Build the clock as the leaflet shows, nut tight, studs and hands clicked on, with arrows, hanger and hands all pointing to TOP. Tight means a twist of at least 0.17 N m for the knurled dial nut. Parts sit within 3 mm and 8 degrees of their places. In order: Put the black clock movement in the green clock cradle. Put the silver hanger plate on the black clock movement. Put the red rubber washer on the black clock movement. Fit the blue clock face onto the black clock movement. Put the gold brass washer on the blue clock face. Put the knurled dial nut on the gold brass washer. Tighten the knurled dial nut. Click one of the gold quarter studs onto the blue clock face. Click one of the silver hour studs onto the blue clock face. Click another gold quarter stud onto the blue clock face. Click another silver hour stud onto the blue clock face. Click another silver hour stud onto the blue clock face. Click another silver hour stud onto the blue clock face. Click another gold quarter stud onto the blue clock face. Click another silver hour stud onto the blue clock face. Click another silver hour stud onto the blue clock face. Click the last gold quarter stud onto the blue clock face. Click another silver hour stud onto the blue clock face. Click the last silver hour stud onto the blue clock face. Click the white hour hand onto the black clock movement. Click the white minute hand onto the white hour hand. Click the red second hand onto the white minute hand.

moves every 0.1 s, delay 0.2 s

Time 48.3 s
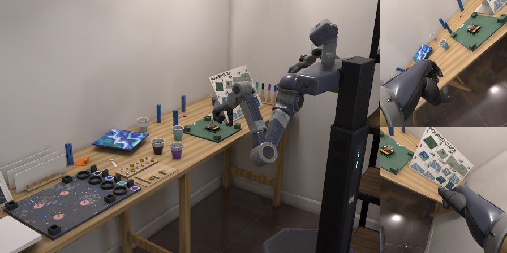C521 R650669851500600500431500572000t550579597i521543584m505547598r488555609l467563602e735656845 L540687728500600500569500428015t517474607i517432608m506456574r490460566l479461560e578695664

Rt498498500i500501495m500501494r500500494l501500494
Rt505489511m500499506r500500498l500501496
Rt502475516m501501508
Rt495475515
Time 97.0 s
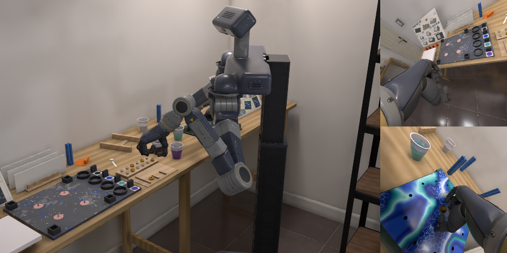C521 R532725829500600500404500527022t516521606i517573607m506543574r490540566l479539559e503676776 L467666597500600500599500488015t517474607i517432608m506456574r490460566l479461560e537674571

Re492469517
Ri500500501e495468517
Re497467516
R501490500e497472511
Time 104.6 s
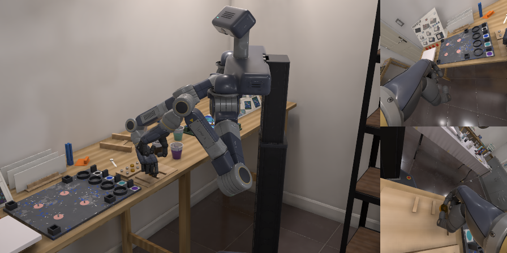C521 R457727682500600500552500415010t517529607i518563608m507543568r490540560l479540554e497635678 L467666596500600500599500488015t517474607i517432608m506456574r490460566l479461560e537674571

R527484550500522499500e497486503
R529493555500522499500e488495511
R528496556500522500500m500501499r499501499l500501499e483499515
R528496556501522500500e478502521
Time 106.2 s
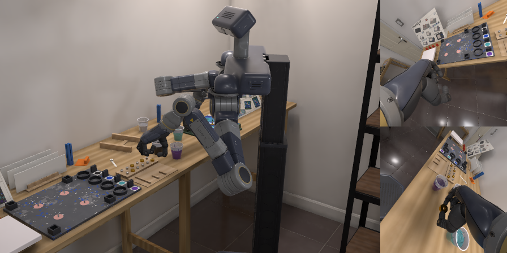C521 R501708769500600500431500427011t517529607i518563608m507545562r490543556l478542551e471640741 L467666596500600500599500488015t517474607i517432608m506456574r490460566l479461560e537674571

R530495556501522499500e528478561
R529496555501522499500e529490549
R528496554500522500500e530498542
R528495554500522500500e531498537
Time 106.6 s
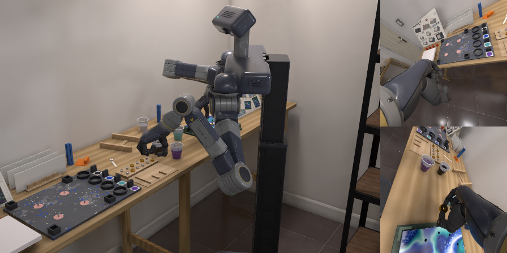C521 R515706797500600500409499459011t517529607i518563608m507545562r490543556l478542551e481628774 L467666597500600500599500488015t517474607i517432608m506456574r490460566l479461560e538674571

R528497552501522499500e530497531
R523507543501519500500e526502524
R516518531501516500500e520509517
R508522516501511500500e511510508
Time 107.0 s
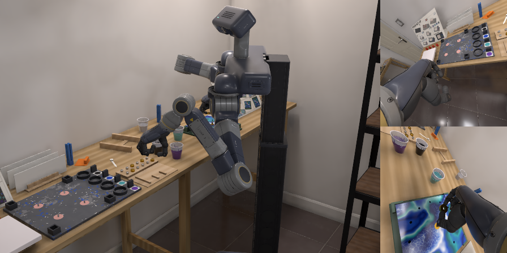C521 R528704821500600499400500491011t517529607i518563608m507545562r490543556l478542551e495627791 L467666597500600500599500488015t517474607i517432608m506456574r490460566l479461560e537674571

R502519505501507500500
R500511499
R500503498
hold
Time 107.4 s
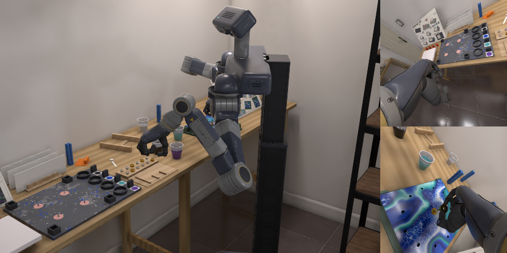C521 R532713830500600499400500509011t517529607i518563608m507545562r490543556l478542551e502631797 L467666597500600500599500488015t517474607i517432608m506456574r490460566l479461560e537674571

hold
hold
hold
R500500499
hold
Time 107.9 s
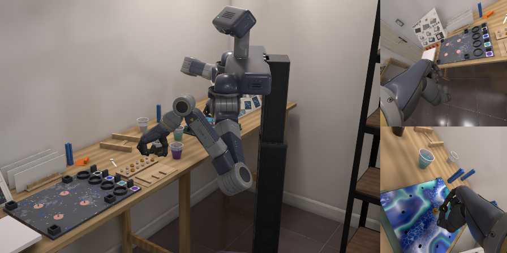C521 R532714829500600500400500510011t517529607i518563608m507545562r490543556l478542551e501631796 L467666597500600500599500488015t517474607i517432608m506456574r490460566l479461560e537674571

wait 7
R501500499
R501501499
R501503499
R501505499
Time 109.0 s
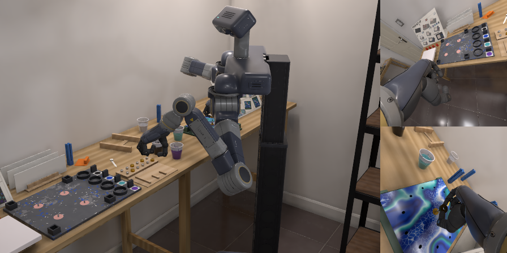C521 R532714829500600500400500510011t517529607i518563608m507545562r490543556l478542551e501632796 L467666597500600500599500488015t517474607i517432608m506456574r490460566l479461560e537674571

R501505499
R501505499
R501505500
R501505500
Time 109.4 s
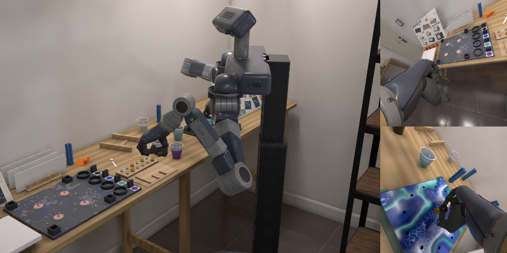C521 R532716829500600500400500510011t517529607i518563608m507545562r490543556l478542551e501633796 L467666597500600500599500488015t517474607i517432608m506456574r490460566l479461560e537674571

R501505499
R501505499
R501505500
R501505500
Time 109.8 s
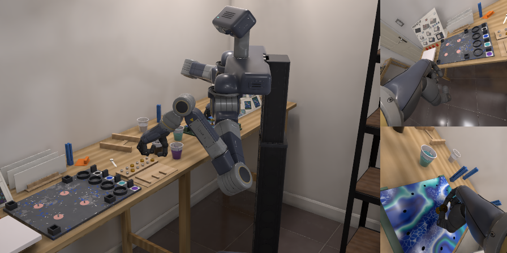C521 R532719829500600500400500510011t517529607i518563608m507545562r490543556l478542551e502635797 L467666597500600500599500488015t517474607i517432608m506456574r490460566l479461560e537674571

R501505500
R501505499
R501505499
R501505500
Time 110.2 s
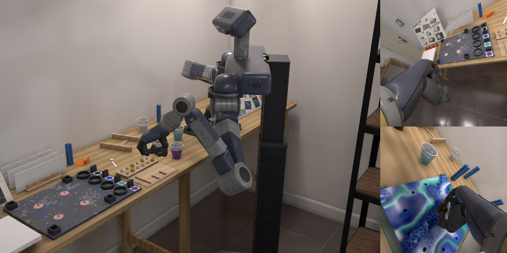C521 R532721829500600500400500510011t517529607i518563608m507545562r490543556l478542551e502636797 L467666597500600500599500488015t517474607i517432608m506456574r490460566l479461560e537674571

R501504500e501498501
Re501498501
hold
hold
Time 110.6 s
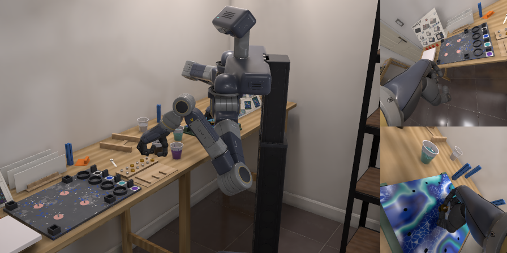C521 R532723829500600500400500510010t518529606i518563608m507545562r490543556l478542551e503637797 L467666597500600500599500488015t517474607i517432608m506456574r490460566l479461560e537674571

R501501500500523500500e493491496
R502500500500546500500e486479492
R502500499500554500500e482475489
R501500499500555500500t499506497
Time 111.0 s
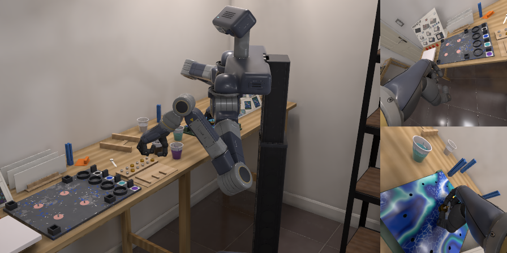C521 R532723829500600500406500533010t518529606i518563608m507545562r490543556l478542551e502635796 L467666597500600500599500488015t517474607i517432608m506456574r490460566l479461560e537674571

R501500498500554500500e470484472
R501500498500554500500e464494461
R502500498500554500500e463497454
R502500498500554499500
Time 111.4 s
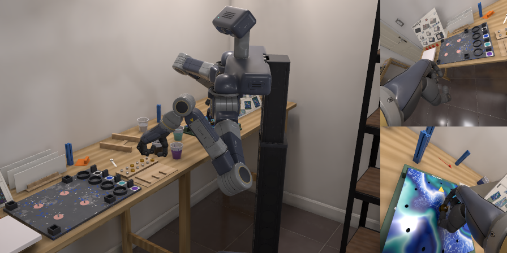C521 R532723829500600500461500592010t516529606i518563609m507545562r490543556l478542551e492626788 L467666597500600500599500488015t517474607i517432608m506456574r490460566l479461560e537674571

R501500499500554499500
R501500499500554500500
R501500500500554500500
R501500499500554499500e509483507
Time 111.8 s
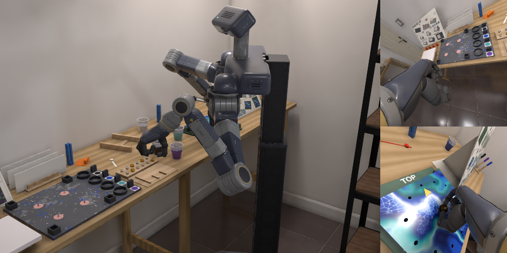C521 R532723828500600500541500591010t516529607i518563609m507545562r490543556l478542551e481619773 L467666597500600500599500488015t517474607i517432608m506456574r490460566l479461560e537674571

R501500499500554499500e503501505
R501500498499554500500e497518503
R501500499499554500500e496532505
R500500499499550500500e498538507
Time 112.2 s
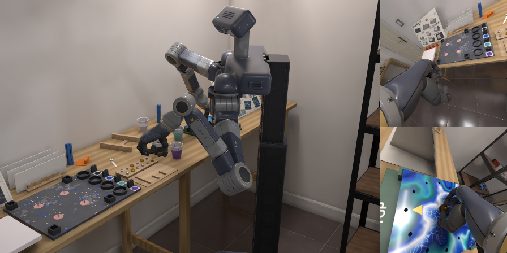C521 R532723828500600501595499530010t516529607i518563609m507545562r490543556l478542551e484611775 L467666597500600500599500488015t517474607i517432608m506456574r490460566l479461560e537674571

R499500499500530501500
R500500499500509501500
hold
hold
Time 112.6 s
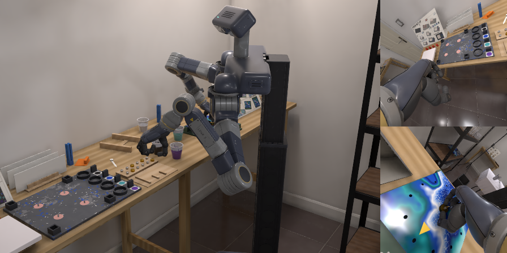C521 R532723828500600500596500473010t516530607i518563609m507545562r490543556l478542551e483623778 L467666597500600500599500488015t517474607i517432608m506456574r490460566l479461560e537674571

R500500499
hold
R500500499500500500500
hold
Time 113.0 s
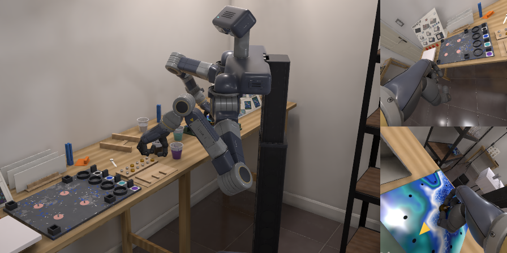C521 R532723828500600500596500473010t517530607i518563609m507545562r490543556l478542551e484623778 L467666597500600500599500488015t517474607i517432608m506456574r490460566l479461560e537674571

hold
R501500499500497500500t501504498i502492496e496506495
R502501499500492500500t500502499i500497499e493507490
R502500499500481500500t500499500i500501500e489502482
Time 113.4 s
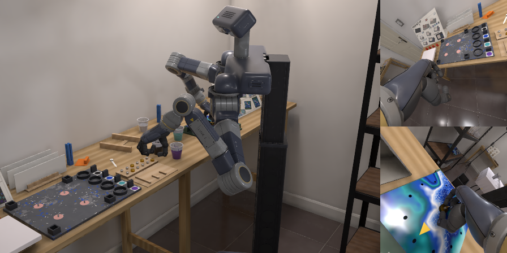C521 R532723828500600500596500473010t517530607i518563609m507545562r490543556l478542551e484623778 L467666597500600500599500488015t517474607i517432608m506456574r490460566l479461560e537674571

R502500499500469500500t499498500i499502500
R503500500500457499500t499496501i500503500
R503500500500448499500t499496500i500504500
R503499500500446500500t499496500i499504500m500499505r500500503l500499501
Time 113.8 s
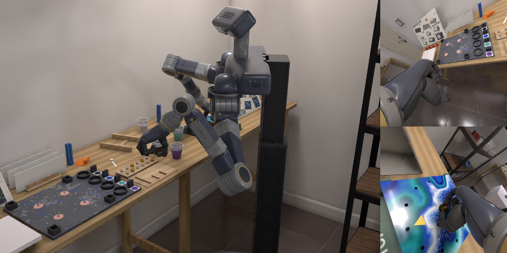C521 R532724828499600500600501508013t517528607i517566609m507545562r490543556l478542551e480624771 L467666597500600500599500488015t517474607i517432608m506456574r490460566l479461560e537674571

R503499501500446500500t500499499i500502499m500499506r500499504l501498505
R503499502501448499500m500500506r500496505l500498504e528472534
R501499502501450500500m500500506r500498505l501498504e528486533
R499500501500449501500m500499505r500500504l501498503
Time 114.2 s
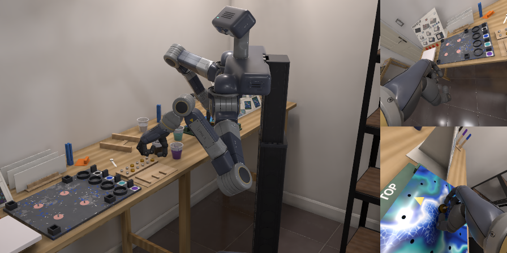C521 R533724828500600500564500577018t516524607i517569608m507544567r490542559l478540554e483613774 L467666596500600500599500488015t517474607i517432608m506456574r490460566l479461560e537674571

R498500499500446501500m500499504r500501503e530504534
R499500499500445501500r500500502l500500502e531509533
R500500499499444501500r500500502e530514529
R500500499499444501500e526518524
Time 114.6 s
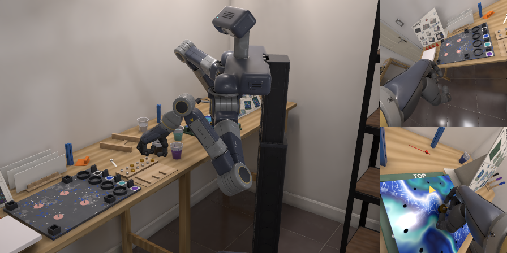C521 R533723829501600501490500600017t517524606i517569608m507543573r490541564l479538558e495610788 L467666597500600500599500488015t517474607i517432608m506456574r490460566l479461560e537674571

R500500499499444501500r500500501l500501501e521520519
R499500498499444501500e518522515
R500500498499444501500
R500499498499444500500e510521508
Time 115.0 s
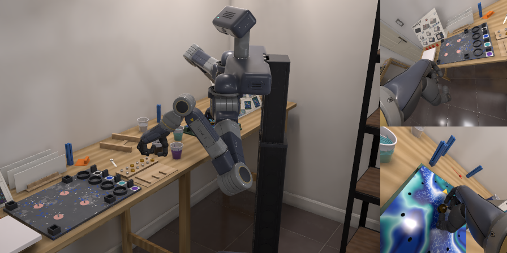C521 R532724830501600500419500559017t517524606i517569608m507543574r490541566l478539559e506617798 L467666597500600500599500488015t517474607i517432608m506456574r490460566l479461560e537674571

R500500498499445500500
R501500498500445501500m500500501e503521502
R501500498500445501500
R501499499499456500500e496515497
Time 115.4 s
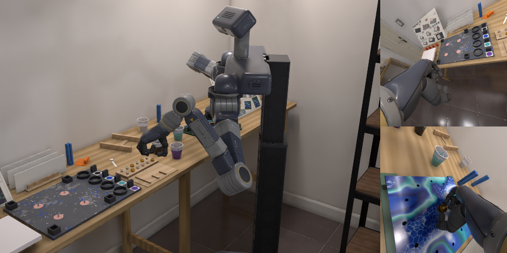C521 R532724829501600500403501477017t517524606i517569608m507543574r490541566l478539559e510627802 L467666597500600500599500488015t517474607i517432608m506456574r490460566l479461560e537674571

R500499498499473500500
R501500498500484500500e507488505
R501500498500486500500e523467512
R501498500500485500500e529463512
